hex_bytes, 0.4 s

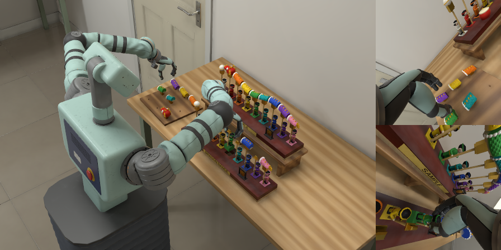R 152 1256 1335, -12 87 -48, 99 13 -3, 12, tips 13 28 103, 20 51 104, 5 53 105. L -114 1224 1702, 0 100 -1, -83 -1 -56, 43, tips 13 -11 104, 20 -67 105, 5 -67 105. Base. Camera 1381, -1 67 74, 100 2 0

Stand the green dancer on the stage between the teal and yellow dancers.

83380F85F80E801811FEC8008008008008008008008008005567F3B117A380B80F761800800800800800800800800800800800800
